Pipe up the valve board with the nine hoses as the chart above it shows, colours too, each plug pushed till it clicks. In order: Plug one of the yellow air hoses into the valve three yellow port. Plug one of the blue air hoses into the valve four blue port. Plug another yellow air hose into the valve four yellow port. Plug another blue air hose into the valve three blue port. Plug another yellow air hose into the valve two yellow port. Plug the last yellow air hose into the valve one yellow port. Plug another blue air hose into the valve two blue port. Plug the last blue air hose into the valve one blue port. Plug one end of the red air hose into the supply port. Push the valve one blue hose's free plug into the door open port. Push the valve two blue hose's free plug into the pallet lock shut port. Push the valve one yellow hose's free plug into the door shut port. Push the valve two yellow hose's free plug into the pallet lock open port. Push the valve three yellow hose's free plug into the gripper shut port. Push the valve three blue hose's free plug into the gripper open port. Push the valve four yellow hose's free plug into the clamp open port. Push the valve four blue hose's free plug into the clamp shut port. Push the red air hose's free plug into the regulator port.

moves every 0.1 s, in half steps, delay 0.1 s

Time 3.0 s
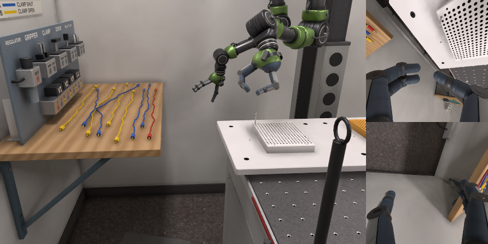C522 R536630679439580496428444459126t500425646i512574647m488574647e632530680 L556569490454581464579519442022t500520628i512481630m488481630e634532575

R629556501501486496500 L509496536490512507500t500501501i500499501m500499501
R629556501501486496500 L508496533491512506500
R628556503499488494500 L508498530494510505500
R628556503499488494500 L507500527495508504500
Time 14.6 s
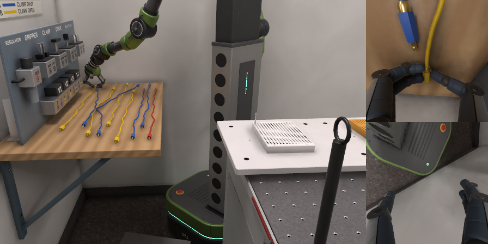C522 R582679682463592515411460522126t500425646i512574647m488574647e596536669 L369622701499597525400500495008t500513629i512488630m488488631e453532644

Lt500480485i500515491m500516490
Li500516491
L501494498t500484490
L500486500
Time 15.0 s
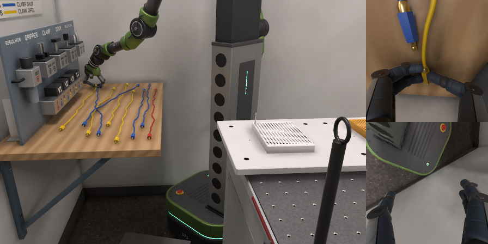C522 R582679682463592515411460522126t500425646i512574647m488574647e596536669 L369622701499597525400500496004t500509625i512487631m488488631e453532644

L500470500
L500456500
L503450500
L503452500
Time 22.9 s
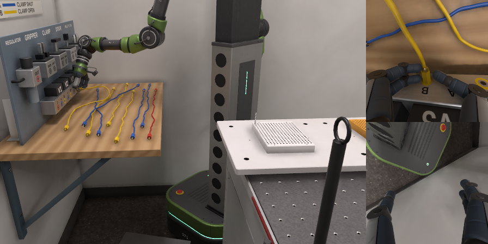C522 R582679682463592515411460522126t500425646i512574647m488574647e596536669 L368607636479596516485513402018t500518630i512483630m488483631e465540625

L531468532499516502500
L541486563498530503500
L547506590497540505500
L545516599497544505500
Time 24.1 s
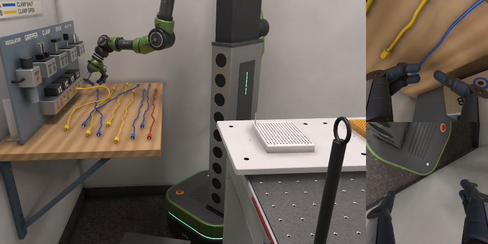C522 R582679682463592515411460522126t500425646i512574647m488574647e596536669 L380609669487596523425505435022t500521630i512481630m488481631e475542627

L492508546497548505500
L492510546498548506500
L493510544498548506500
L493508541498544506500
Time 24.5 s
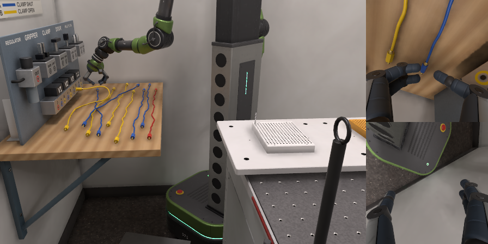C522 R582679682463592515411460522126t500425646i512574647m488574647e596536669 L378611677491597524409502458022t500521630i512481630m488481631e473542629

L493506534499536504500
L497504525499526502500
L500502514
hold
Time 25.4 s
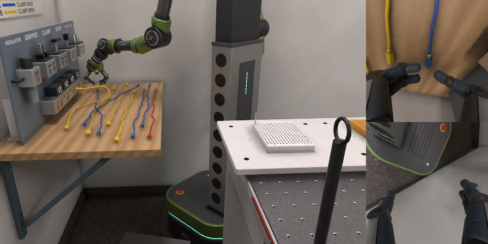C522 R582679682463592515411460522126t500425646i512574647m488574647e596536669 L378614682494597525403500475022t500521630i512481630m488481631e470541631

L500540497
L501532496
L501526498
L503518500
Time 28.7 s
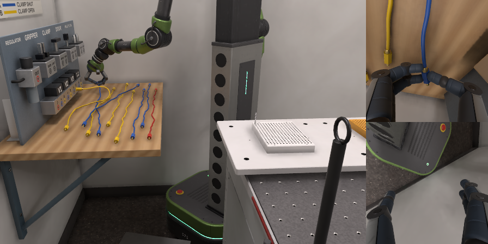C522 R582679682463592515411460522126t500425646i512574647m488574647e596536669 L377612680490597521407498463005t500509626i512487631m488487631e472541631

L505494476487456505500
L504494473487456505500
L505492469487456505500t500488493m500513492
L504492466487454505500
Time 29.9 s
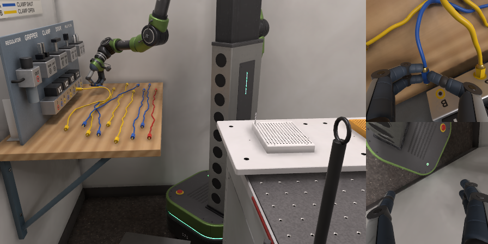C522 R582679682463592515411460522126t500425646i512574647m488574647e596536669 L379609660479596484461476411005t500509626i512486631m488487631e466539636

L499492446487458505500
L483492458490468503500
L468494472494482501500
L469496485497492500500
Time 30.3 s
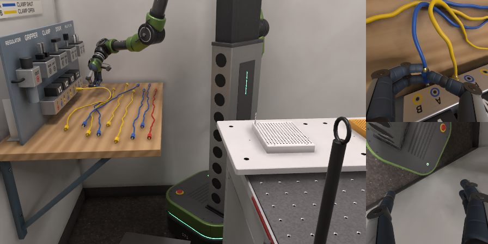C522 R582679682463592515411460522126t500425646i512574647m488574647e596536669 L378608651481594473482470406005t500509626i512486631m488487631e460537638

hold
L494498498
hold
hold
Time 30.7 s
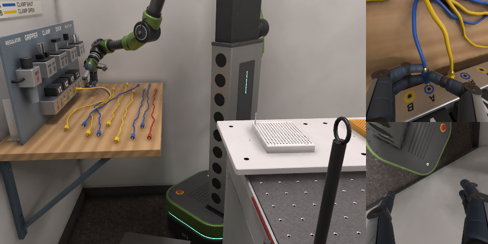C522 R582679682463592515411460522126t500425646i512574647m488574647e596536669 L374608650481594472484469406005t500509626i512486631m488487631e458536639

hold
L492500497
L482500494
L476498495
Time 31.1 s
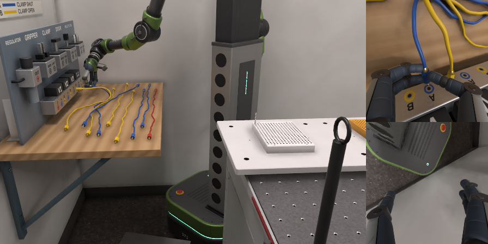C522 R582679682463592515411460522126t500425646i512574647m488574647e596536669 L373608650481594472484469406005t500509626i512486631m488487631e457535639

L478498497
L482498497
L482498497
L484498498
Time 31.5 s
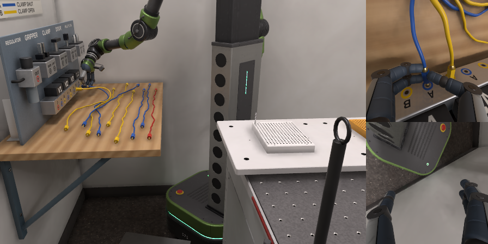C522 R582679682463592515411460522126t500425646i512574647m488574647e596536669 L370608649482594472484469406005t500509626i512486631m488487631e453533640

L482498497500500500500t500488492i500514492m500515491
L481498499t500486491i500515491m500516490
L481498499t500484489i500517490m500518489
L478498499i500517489
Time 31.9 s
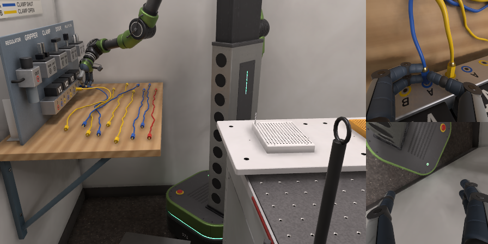C522 R582679682463592515411460522126t500425646i512574647m488574647e596536669 L368608649482594472484469406004t500508626i512486631m488487631e451532641

L477498498
L474498499
L471498499
hold
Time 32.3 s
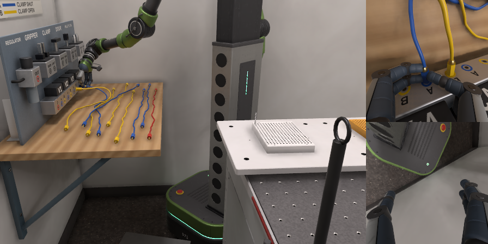C522 R582679682462592515411460522126t500425646i512574647m488574647e596536669 L367608649482594471484469406004t500508625i512486631m488487631e449531642

L480498500
L487498501
L494498501502500501500
L502500501
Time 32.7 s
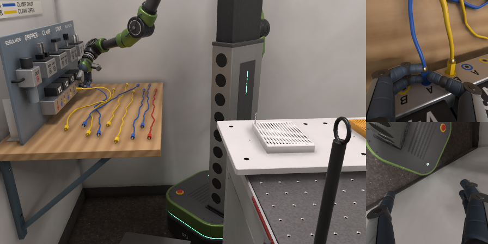C522 R582679682462592515411460522126t500425646i512574647m488574647e596536669 L367607649482594472484469406004t500508626i512486631m488487632e450531642

L509500501
hold
hold
R503500500
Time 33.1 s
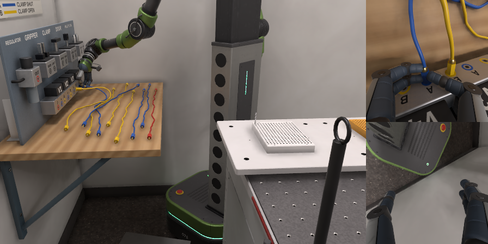C522 R582679682463592515411460522126t500425646i512574647m488574647e596536669 L367607649482594472484469406004t500508626i512487631m488487632e451532641

hold
hold
L504500501t500487492i500514491m500516490
L503500500t500489493i500513492m500514491
Lt500493496i500509494m500510493
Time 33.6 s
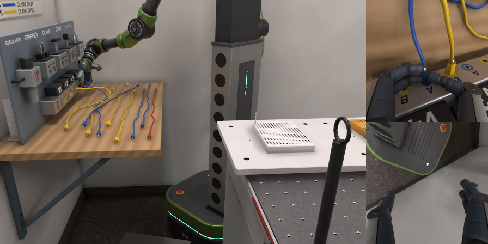C522 R582679682463592515411460522126t500425646i512574647m488574647e596536669 L367607649482594472484469406004t500508626i512487631m488487632e451532641

Lt500502501i500502497m500503497
Lt500508503i500497499m500497499
L501500498t500509504m500496499
Lt500509504i500497500m500496500
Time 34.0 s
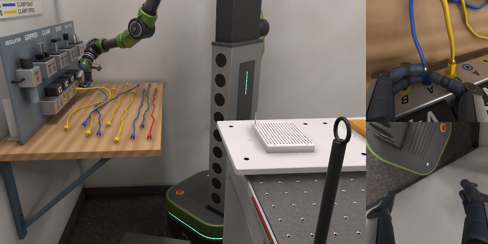C522 R582679682463592515411460522126t500425646i512574647m488574647e596536669 L367607650482594472484469406010t500513627i512485631m488486630e451532641

L501496498m500498500
L508478506500502500500t500501500i500499500
L515462513502504501500
L520462520504516498500
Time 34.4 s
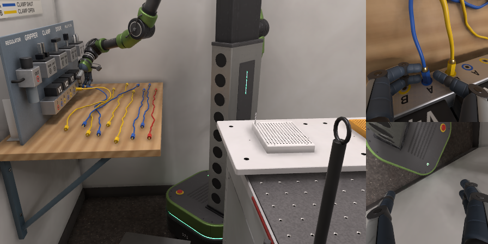C522 R582679682463592515411460522126t500425646i512574647m488574647e596536669 L368606650482594472483469406019t500519630i512483631m488483630e453533641

L522474521507528497500t500501500i500498500m500498500
L524490522511538495500
L524500522512542497500m500498500
L524504522512544497500t500501500
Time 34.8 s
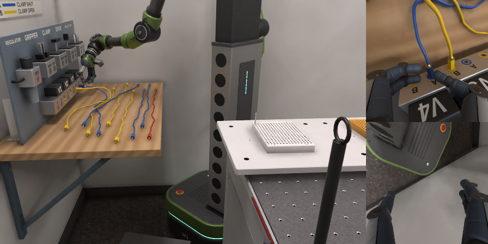C522 R582679682463592515411460522126t500425646i512574647m488574647e596536669 L371602654480596479468474409020t500519630i512481631m488482631e461537637

L525506523512546497500
L529508528512546497500
L532510530512546497500
L536510536513546495500
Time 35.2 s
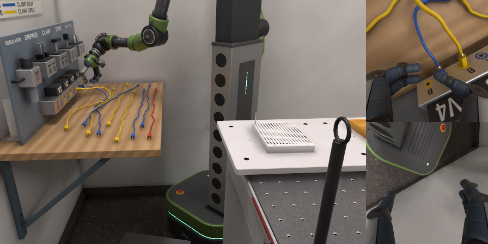C522 R582679682463592515411460522126t500425646i512574647m488574647e596536669 L375604658479597492444481419022t500520630i512481631m488481631e471541631

L538510539513546495500
L542512545512546497500
L544514549512546497500
L547516551512546497500
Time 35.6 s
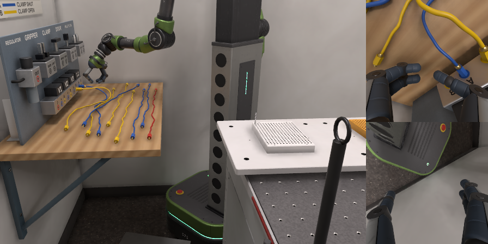C522 R582679682463592515411460522126t500425646i512574647m488574647e596536669 L382606665481598504424488436022t500520630i512481631m488481631e478543627

L549516555513546495500
L553518557513546495500
L553518557513546495500
L551516556513544495500
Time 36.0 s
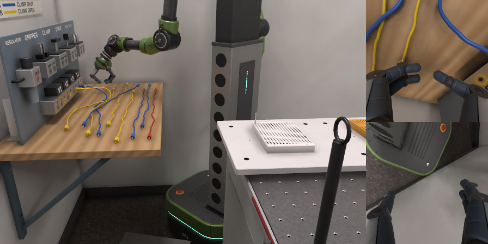C522 R582679682463592515411460522126t500425646i512574647m488574647e596536669 L390609675487598515409494458022t500520630i512481631m488481631e484544624

L549516555512542497500
L540512543510536497500
L531510532507526497500
L516504519506516499500
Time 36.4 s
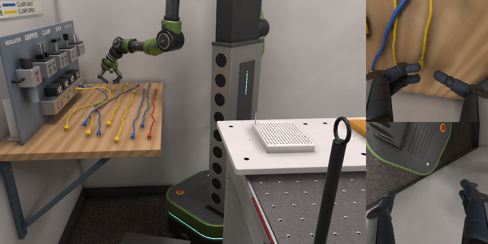C522 R582679682463592515411460522126t500425646i512574647m488574647e596536669 L398611683494597523402498480022t500520630i512481631m488481631e487544622

L509502509
hold
L501500498501500498500
hold
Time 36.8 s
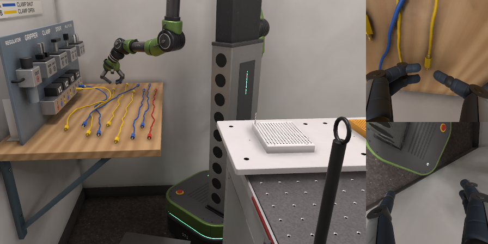C522 R582679682463592515411460522126t500425646i512574647m488574647e596536669 L400612685495597525401499485022t500520630i512481631m488481631e487544621

hold
hold
L500522500
L500542500
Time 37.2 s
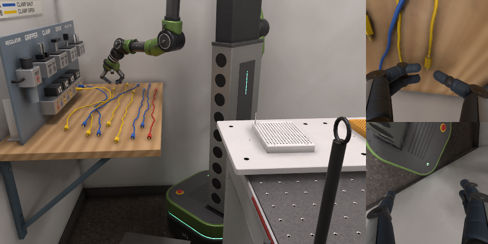C522 R582679682463592515411460522126t500425646i512574647m488574647e596536669 L400613685496597526401500485022t500520630i512481631m488481631e487544622

L498548499
L498540499
L498532499
L500528500
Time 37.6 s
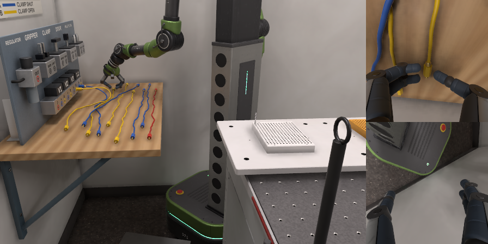C522 R582679682463592515411460522126t500425646i512574647m488574647e596536669 L400620685496597526401500485022t500520630i512481631m488481631e485544623

L502518501
hold
hold
L501502498t500496500i500503501m500504500
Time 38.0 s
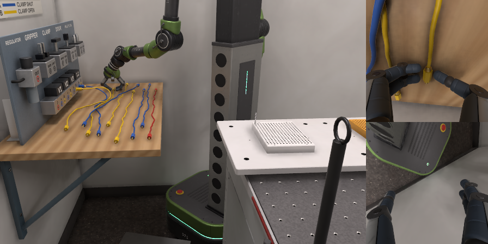C522 R582679682463592515411460522126t500425646i512574647m488574647e596536669 L400622685496597526401500485021t500520630i512482630m488481631e485544623

Lt500495500i500504501m500505500
Lt500495500m500505500
Lt500495500i500504501m500505500
Lt500495500i500504501m500505500
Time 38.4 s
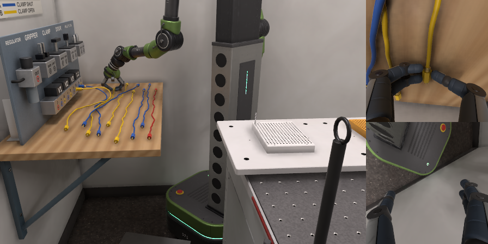C522 R582679682463592515411460522126t500425646i512574647m488574647e596536669 L400622685496597526401500485012t500515630i512485630m488486631e485544623

Lt500499500i500499501m500505500
Lt500493495i500504498m500505497
Lt500485488i500510494m500511492
Lt500480483i500515491m500515489
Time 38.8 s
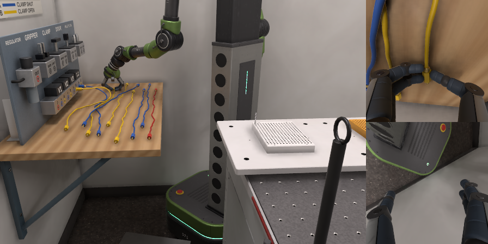C522 R582679682463592515411460522126t500425646i512574647m488574647e596536669 L400622685496597526401500485007t500512628i512487629m488488631e485544623

L500494500t500481486i500516492m500516490
L500486500t500484490
L500472500t500486492i500515492m500515491
L500458500t500489494i500512493m500513492
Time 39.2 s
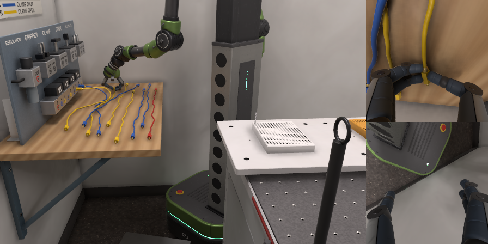C522 R582679682463592515411460522126t500425646i512574647m488574647e596536669 L400620685496597526401500485004t500509625i512487631m488488631e485544623

L501452498t500489494i500511493m500512492
L503454500
L503468500
hold
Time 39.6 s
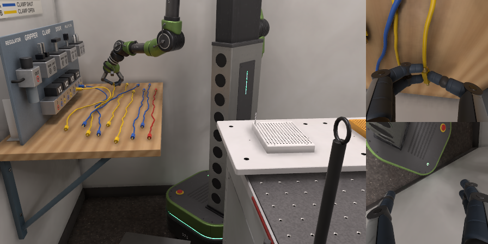C522 R582679682463592515411460522126t500425646i512574647m488574647e596536669 L400613685496597526401500485005t500509626i512487631m488488631e487544622

L500494500
hold
hold
hold
L495498494497490500500
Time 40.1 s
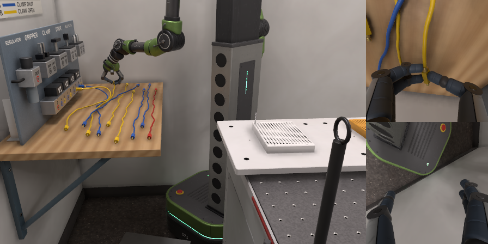C522 R582679682463592515411460522126t500425646i512574647m488574647e596536669 L400613685496597526401500485005t500509626i512487631m488488631e487544622

L489496487493480503500
L484494481490468503500
L480492476489462505500
L478492472489458505500
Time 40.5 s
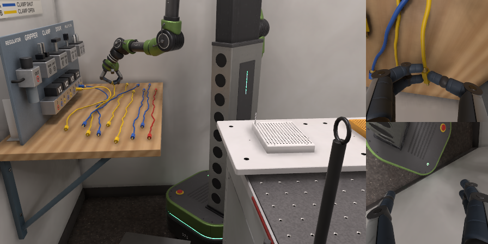C522 R582679682463592515411460522126t500425646i512574647m488574647e596536669 L397612682491597521405497470005t500509626i512487631m488488631e485544623

L478494472488456506500
L478494472487456505500
L478492472487456505500
L476492471488456503500
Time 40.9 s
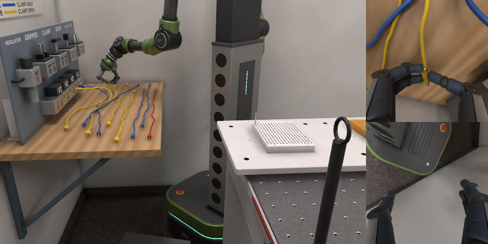C522 R582679682463592515411460522126t500425646i512574647m488574647e596536669 L393611678484598511415492447005t500509626i512487631m488488631e482543626

L476492471488456503500
L476494471488456503500
L476492471487456505500
L476494471487456505500
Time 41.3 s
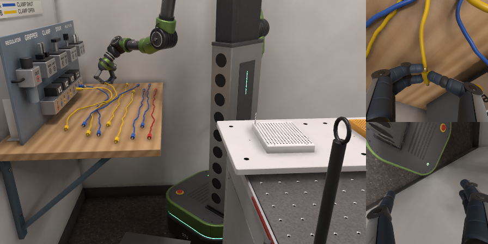C522 R582679682463592515411460522126t500425646i512574647m488574647e596536669 L389610673480598499432486428005t500509626i512487631m488488631e477542631

L478492472487456505500
L475492473488456506500
L475492473489456505500
L476494471488456503500
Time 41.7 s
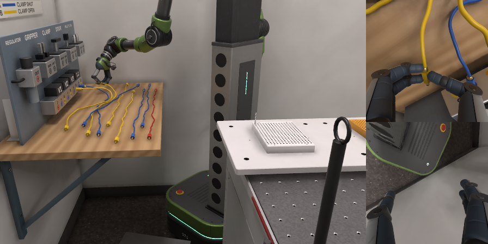C522 R582679682463592515411460522126t500425646i512574647m488574647e596536669 L384609668478597487453478414005t500509626i512487631m488488631e470540636

L476494471488456503500
L475494473488458503500
L470494474489460505500
L461494479490470503500
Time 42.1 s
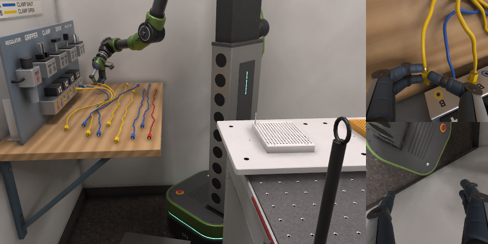C522 R582679682463592515411460522126t500425646i512574647m488574647e596536669 L380608663481595476476471407005t500509626i512487631m488488631e460536642

L454494485494482501500
L464496492497492500500
hold
hold
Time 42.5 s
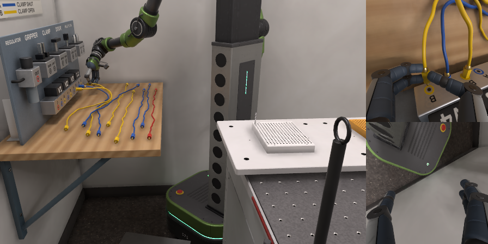C522 R582679682463592515411460522126t500425646i512574647m488574647e596536669 L373608661483594472484469406005t500509626i512487631m488488631e452531646

hold
hold
hold
L492498497
